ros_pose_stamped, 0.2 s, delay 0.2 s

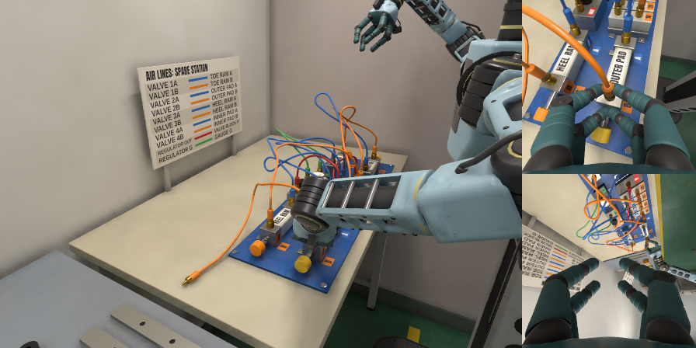R 396 -230 461, 32 56 -77, -87 50 0, 26, tips 19 -21 131, 19 21 131, -19 21 131, -19 -21 131. L 341 266 83, 23 -64 -73, -96 -27 -7, 7, tips 19 11 129, 19 -13 131, -19 -5 131, -19 4 131. Base. Camera 132 839 495, 47 -78 -40, -86 -51 -2
right_pose: {position: {x: 0.3963, y: -0.2299, z: 0.4614}, orientation: {x: -0.470, y: 0.814, z: 0.172, w: 0.295}}
right_gripper: {position: 0.0262}
right_thumb: {thumb_x: 0.0187, thumb_y: -0.0209, thumb_z: 0.1307}
right_index: {index_x: 0.0186, index_y: 0.0214, index_z: 0.1307}
right_middle: {middle_x: -0.0186, middle_y: 0.0208, middle_z: 0.1307}
right_ring: {ring_x: -0.0186, ring_y: -0.0210, ring_z: 0.1305}
left_pose: {position: {x: 0.3410, y: 0.2657, z: 0.0830}, orientation: {x: 0.733, y: -0.572, z: 0.312, w: 0.195}}
left_gripper: {position: 0.0072}
left_thumb: {thumb_x: 0.0193, thumb_y: 0.0106, thumb_z: 0.1288}
left_index: {index_x: 0.0186, index_y: -0.0128, index_z: 0.1306}
left_middle: {middle_x: -0.0186, middle_y: -0.0052, middle_z: 0.1307}
left_ring: {ring_x: -0.0186, ring_y: 0.0037, ring_z: 0.1306}
base: {forward: 0.0000, left: 0.0000, turn_left: 0.000}

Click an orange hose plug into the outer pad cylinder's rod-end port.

right_pose: {position: {x: 0.3977, y: -0.2289, z: 0.4615}, orientation: {x: -0.470, y: 0.814, z: 0.173, w: 0.294}}
right_gripper: {position: 0.0265}
right_index: {index_x: 0.0186, index_y: 0.0212, index_z: 0.1306}
right_middle: {middle_x: -0.0186, middle_y: 0.0200, middle_z: 0.1305}
right_ring: {ring_x: -0.0186, ring_y: -0.0211, ring_z: 0.1305}
left_pose: {position: {x: 0.3411, y: 0.2651, z: 0.0813}, orientation: {x: 0.735, y: -0.573, z: 0.306, w: 0.195}}
left_gripper: {position: 0.0000}
left_thumb: {thumb_x: 0.0188, thumb_y: -0.0177, thumb_z: 0.1105}
left_index: {index_x: 0.0186, index_y: 0.0307, index_z: 0.0940}
left_middle: {middle_x: -0.0186, middle_y: 0.0370, middle_z: 0.0901}
left_ring: {ring_x: -0.0186, ring_y: -0.0391, ring_z: 0.0897}
base: {forward: 0.0002, left: 0.0001, turn_left: 0.000}
